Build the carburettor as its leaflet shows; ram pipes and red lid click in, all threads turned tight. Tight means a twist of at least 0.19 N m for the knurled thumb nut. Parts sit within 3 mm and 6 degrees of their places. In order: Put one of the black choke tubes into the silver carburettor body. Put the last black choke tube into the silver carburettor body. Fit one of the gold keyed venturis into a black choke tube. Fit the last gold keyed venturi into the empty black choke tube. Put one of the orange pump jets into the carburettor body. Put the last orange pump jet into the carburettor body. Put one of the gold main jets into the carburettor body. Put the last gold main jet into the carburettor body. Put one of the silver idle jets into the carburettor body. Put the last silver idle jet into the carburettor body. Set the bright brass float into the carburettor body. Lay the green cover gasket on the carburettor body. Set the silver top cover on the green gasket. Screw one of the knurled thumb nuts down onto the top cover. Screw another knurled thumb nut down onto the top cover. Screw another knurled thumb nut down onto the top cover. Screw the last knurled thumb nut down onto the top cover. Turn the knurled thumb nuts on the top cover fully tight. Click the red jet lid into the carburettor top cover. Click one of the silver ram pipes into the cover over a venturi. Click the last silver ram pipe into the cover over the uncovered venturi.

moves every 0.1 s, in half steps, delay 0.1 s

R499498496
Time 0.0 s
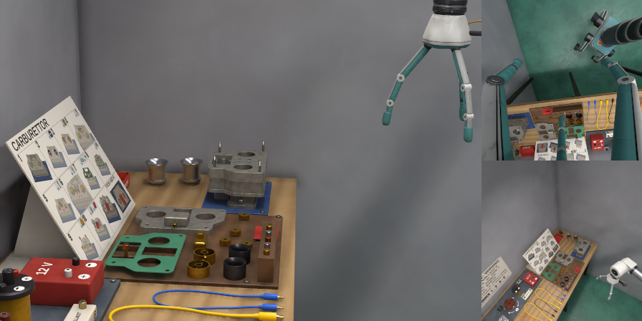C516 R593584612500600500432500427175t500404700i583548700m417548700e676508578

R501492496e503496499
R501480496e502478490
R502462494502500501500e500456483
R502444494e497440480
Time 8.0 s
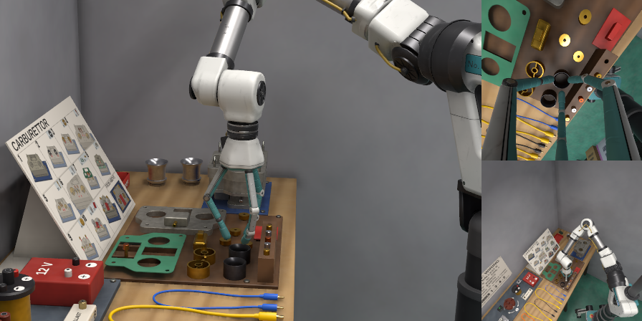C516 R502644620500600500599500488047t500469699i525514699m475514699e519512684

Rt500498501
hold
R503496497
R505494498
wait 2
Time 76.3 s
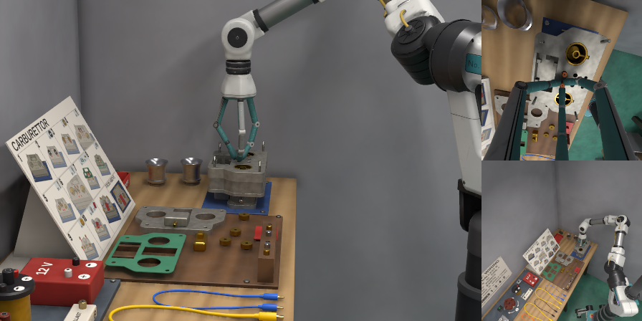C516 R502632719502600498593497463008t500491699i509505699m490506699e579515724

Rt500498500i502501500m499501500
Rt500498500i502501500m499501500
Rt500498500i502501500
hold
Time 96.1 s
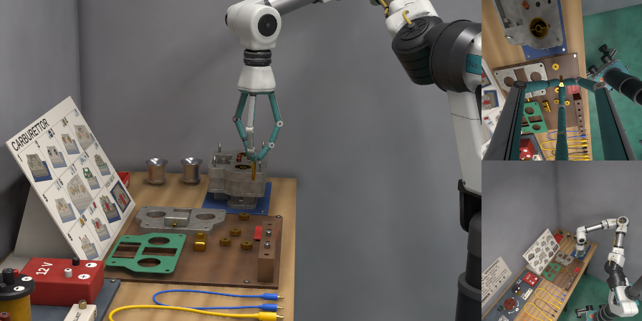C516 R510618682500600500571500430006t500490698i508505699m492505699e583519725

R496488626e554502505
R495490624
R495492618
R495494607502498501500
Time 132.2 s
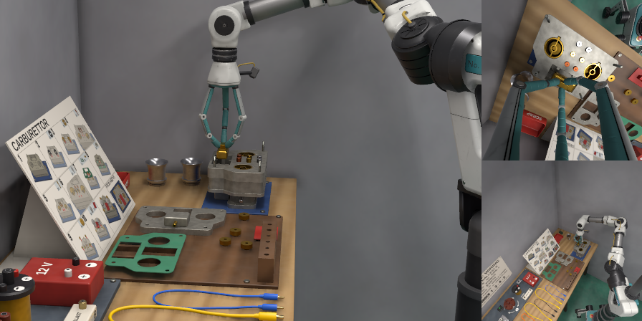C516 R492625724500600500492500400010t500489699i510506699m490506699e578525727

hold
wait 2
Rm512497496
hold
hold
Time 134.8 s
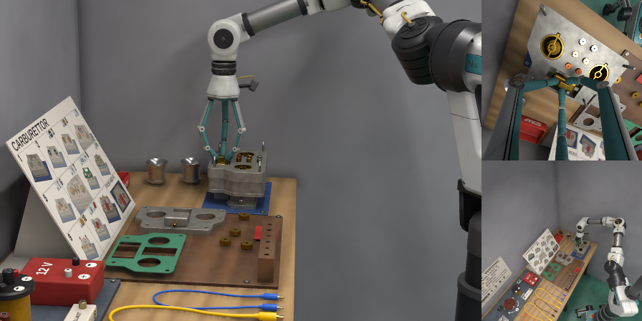C516 R492633724500600499490499401019t500484699i514508699m486509699e576527727

Rt500499500i501500500m498501500
Rt500498501
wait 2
R502480494
R498464489500498500500
R489452466500496500500
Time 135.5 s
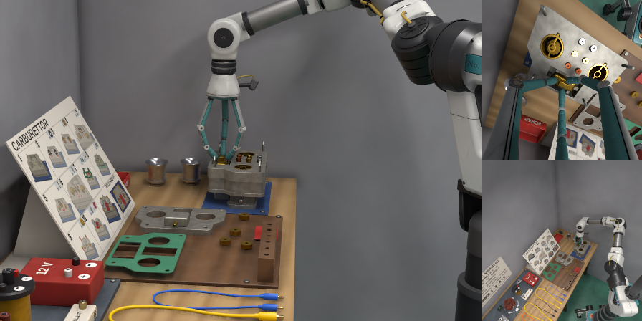C516 R492630723500600499490499400021t500482700i515508699m485509699e577526727

R479452441500492500500e479506499
R469462421500488500500e465514498
R465472410500486500500e455520496
R463486408500486500500e446526495
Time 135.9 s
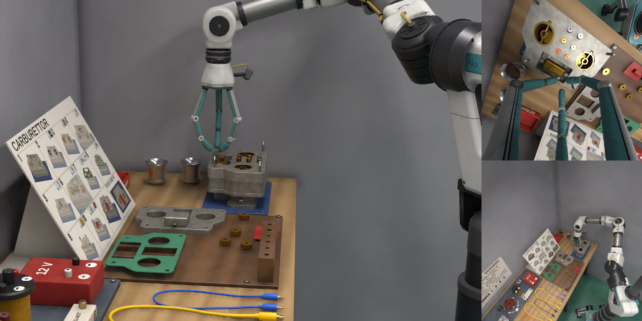C516 R487623712500600499496499400021t500482700i515508699m485509699e573527726

R462496405500486500500
R459510398500484500500
R457520386500482500500
R453526378500482500500
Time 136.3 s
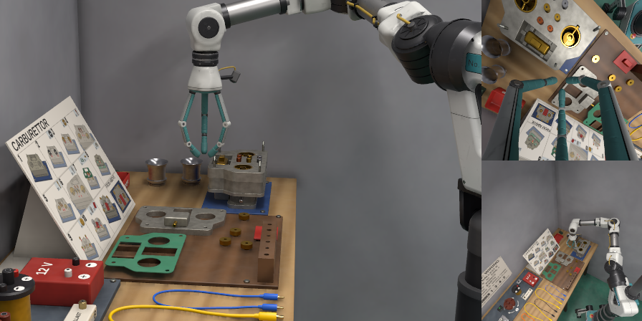C516 R479625694500600500506500400021t500482700i515508699m485509699e561532725

R450528375500482500500
R450528375500482500500
R452528376500480500500
R452528376499480502500
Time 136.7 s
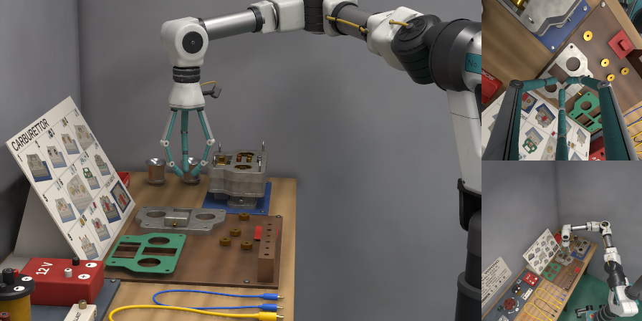C516 R470630672501600500517500402021t500482700i515508699m485509699e545546720

R452528376501480503500
R452526376501482503500
R452526376500482500500
R452526376500482500500
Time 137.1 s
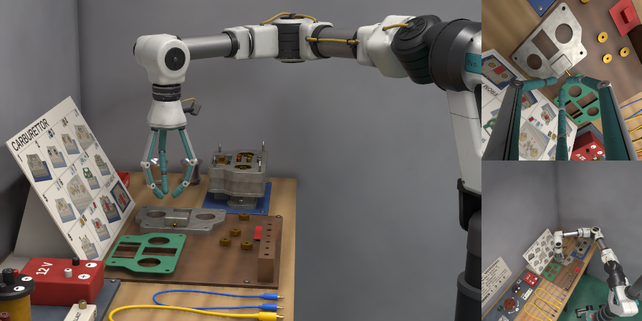C516 R461636651500600500529500404021t500482700i515508699m485509699e529562708

R453528378500482500500e422562410
R455526384501482503500
R461524396501484503500
R472526424499488502500
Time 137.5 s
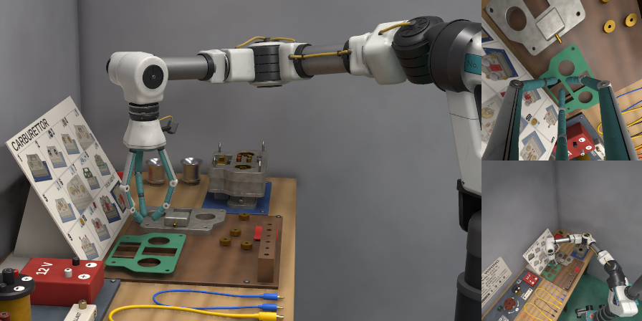C516 R452641630501600500539500408021t500482700i515508699m485509699e516572692

R486530452499492502500
R495522479
hold
R501500498
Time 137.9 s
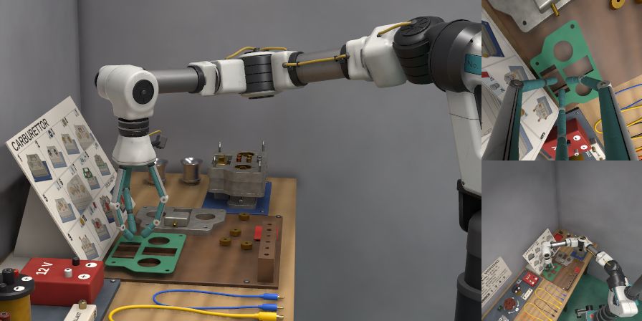C516 R450645624500600500542500409021t500482700i515508699m485509699e513575687

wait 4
R504496501
R506496502
hold
hold
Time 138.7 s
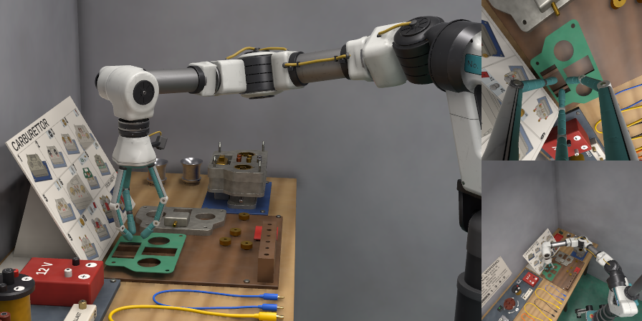C516 R450645624500600500542500409021t500482700i515508699m485509699e513575687

hold
Rt500499500i501501500m499500500
Rt500484503i515509503m486508503
Rt500449503i545526503m455525503
Rt500422495i573542492m427542492
Rt500423485i574543480m426543480
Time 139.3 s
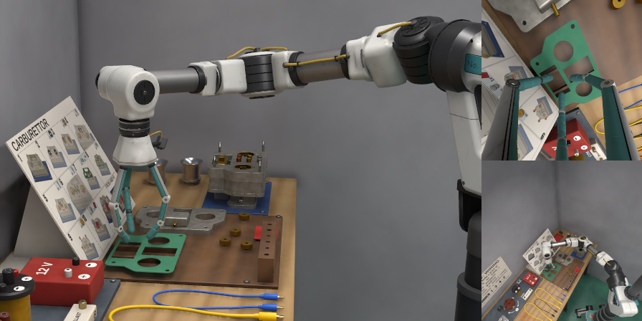C516 R450645624500600500542500409092t500446704i545526703m455526704e513575688

Rt500445480i549528480m451528480
hold
hold
hold
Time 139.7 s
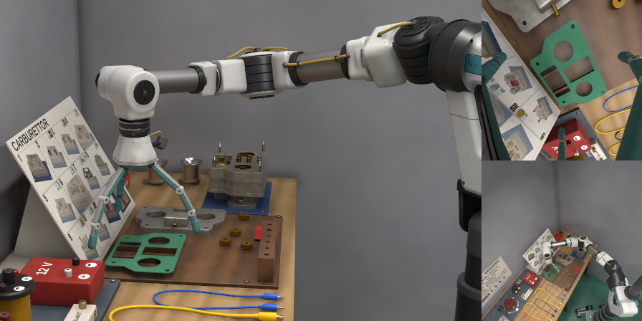C516 R450645624500600500542500409175t500376683i607562683m393562683e513575688

R503498499t500503501i497499500m503499500
R504500499t500510504i492496504m508496504
R505502498t500513507i489494507m510494507
Rt500512508i489494509m510494509
R505500498t500512508i490494509m511494509
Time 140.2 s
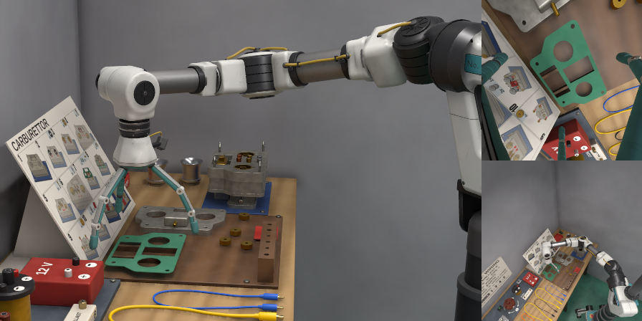C516 R450646624500600500542500409175t500387689i598557688m401557688e514575688

R505500498t500511507i490494508m511494508
R504502499t500504502i496497502m506497503
R504504499t500504502i495497502m506496503
R504514499500498500500t500502501i498499501m501499501
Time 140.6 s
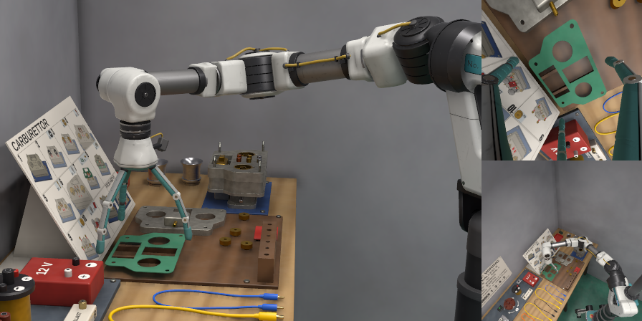C516 R451646624500600500542500409175t500397696i589551695m412551696e514575688

R504524499t500503501i496498502m504498502
R503538499i497498502
R503542499t500497499i503502499m499501500
R503532499t500504502i496497502m504498502
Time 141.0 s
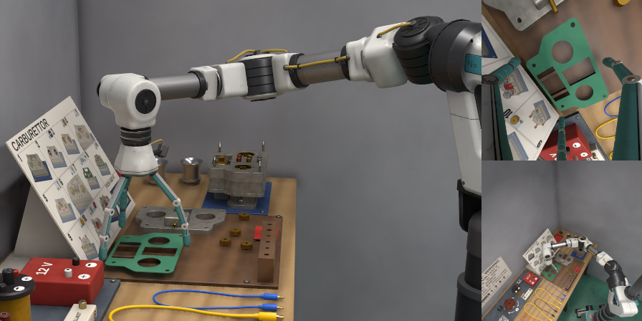C516 R451652624500600500543500410175t500401697i585549698m416549698e514577687

Rt500500501i501501500m498501500
hold
Rt500499500i494497501m504497501
Rt500504502i497498502m505497501
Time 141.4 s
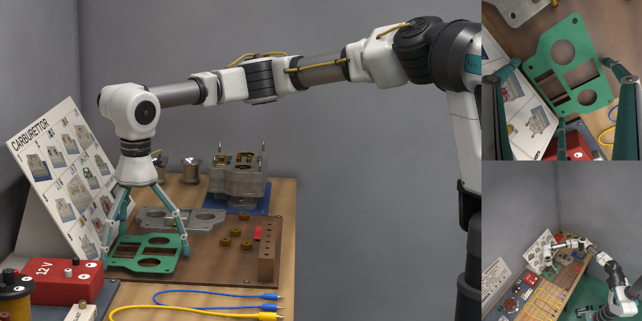C516 R451655624500600500543500410175t500400697i586550698m414550698e514578687

Rm504498501
Rt500504501i497498500m504498500
Rt500505500i495497500m505497500
Rt500506500i499500500m501499500
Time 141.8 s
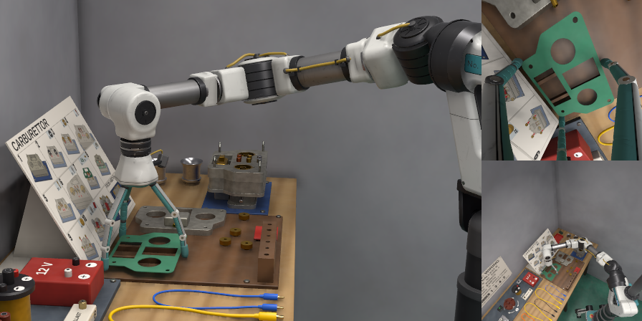C516 R451655624500600500543500410174t500404699i581547699m420546699e514578687

Rt500505502i495497502m505497502
Ri493496503m507495503
Ri493495503m508495503
hold
R503498499i495497502m506496502
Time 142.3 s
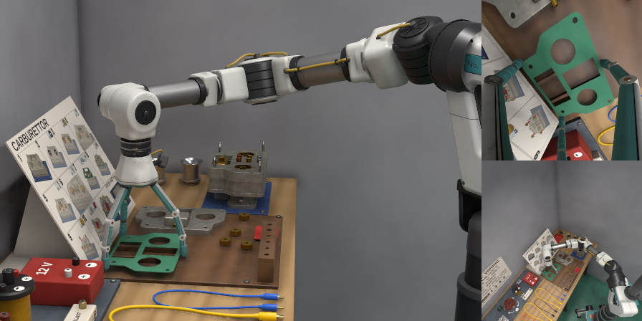C516 R451655624500600500543500410173t500405699i580546700m421546699e514578687

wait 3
R503490499
R504482499
R507466509
R515452523
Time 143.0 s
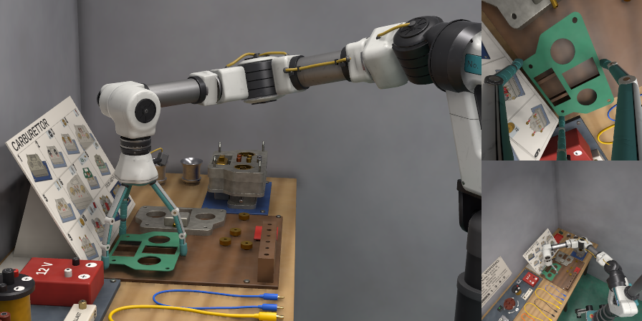C516 R451653624500600500543500410173t500405699i580546700m421546699e514577688

R528444553
R541444581
R551446604
R557446612
